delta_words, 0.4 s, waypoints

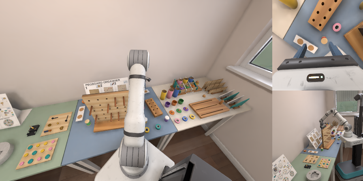R 68 623 703, 15 99 0, -48 7 -87, 78. Base. Head -51 42. Camera 790, 0 67 74, 100 0 0

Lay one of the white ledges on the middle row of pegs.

R left 4 down 24 away 64 tipnear 2 ccw 24 tipright 3
